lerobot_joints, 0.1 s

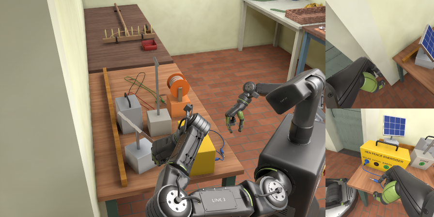R joints 37 83 -47 92 130 -69 -41, 372 -369 933, -33 34 -88, 71 70 0, 17, tips 15 25 124, 15 69 126, 7 44 74, -10 40 66, -22 39 59. L joints 125 58 -94 133 81 -96 113, 404 205 1146, 16 -21 -96, -82 -58 -1, 2, tips 15 -34 124, 16 -59 125, 6 -44 75, -10 -40 66, -21 -39 60. Torso joints 427. Base. Camera -106 897 1891, 50 -68 -53, -82 -57 -3
{"right_j1.pos": 37.0, "right_j2.pos": 83.2, "right_j3.pos": -47.3, "right_j4.pos": 91.7, "right_j5.pos": 129.9, "right_j6.pos": -68.8, "right_j7.pos": -41.0, "right_grip.pos": 18, "right_thumb_x.pos": 15.0, "right_thumb_y.pos": 24.6, "right_thumb_z.pos": 124.3, "right_index_x.pos": 14.9, "right_index_y.pos": 69.4, "right_index_z.pos": 125.9, "right_middle_x.pos": 6.6, "right_middle_y.pos": 43.5, "right_middle_z.pos": 73.8, "right_ring_x.pos": -9.9, "right_ring_y.pos": 40.1, "right_ring_z.pos": 66.0, "right_little_x.pos": -21.7, "right_little_y.pos": 38.8, "right_little_z.pos": 59.2, "left_j1.pos": 124.8, "left_j2.pos": 57.6, "left_j3.pos": -93.9, "left_j4.pos": 133.4, "left_j5.pos": 80.8, "left_j6.pos": -96.1, "left_j7.pos": 112.8, "left_grip.pos": 2, "left_thumb_x.pos": 15.1, "left_thumb_y.pos": -34.4, "left_thumb_z.pos": 124.2, "left_index_x.pos": 15.7, "left_index_y.pos": -58.8, "left_index_z.pos": 125.5, "left_middle_x.pos": 6.2, "left_middle_y.pos": -43.8, "left_middle_z.pos": 74.5, "left_ring_x.pos": -10.0, "left_ring_y.pos": -40.2, "left_ring_z.pos": 66.2, "left_little_x.pos": -21.4, "left_little_y.pos": -39.3, "left_little_z.pos": 59.6, "t1.pos": 426.9, "forward.pos": 0.0, "left.pos": 0.0, "turn_left.pos": 0.0}

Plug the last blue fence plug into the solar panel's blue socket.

{"right_j1.pos": 36.8, "right_j2.pos": 83.3, "right_j3.pos": -47.4, "right_j4.pos": 91.8, "right_j5.pos": 130.1, "right_j6.pos": -68.7, "right_j7.pos": -41.2, "right_grip.pos": 18, "right_thumb_x.pos": 14.4, "right_thumb_y.pos": 25.0, "right_thumb_z.pos": 124.2, "right_index_x.pos": 14.8, "right_index_y.pos": 69.0, "right_index_z.pos": 125.9, "right_middle_x.pos": 6.5, "right_middle_y.pos": 43.6, "right_middle_z.pos": 74.0, "right_ring_x.pos": -9.9, "right_ring_y.pos": 40.0, "right_ring_z.pos": 65.7, "right_little_x.pos": -21.5, "right_little_y.pos": 38.8, "right_little_z.pos": 59.2, "left_j1.pos": 124.9, "left_j2.pos": 57.5, "left_j3.pos": -93.8, "left_j4.pos": 133.6, "left_j5.pos": 81.0, "left_j6.pos": -96.3, "left_j7.pos": 113.0, "left_grip.pos": 2, "left_thumb_x.pos": 15.3, "left_thumb_y.pos": -34.7, "left_thumb_z.pos": 124.2, "left_index_x.pos": 15.8, "left_index_y.pos": -58.3, "left_index_z.pos": 125.6, "left_middle_x.pos": 6.1, "left_middle_y.pos": -43.0, "left_middle_z.pos": 74.5, "left_ring_x.pos": -10.0, "left_ring_y.pos": -40.2, "left_ring_z.pos": 66.8, "left_little_x.pos": -20.6, "left_little_y.pos": -39.3, "left_little_z.pos": 59.2, "t1.pos": 426.9, "forward.pos": 32.6, "left.pos": 39.2, "turn_left.pos": -1.0}
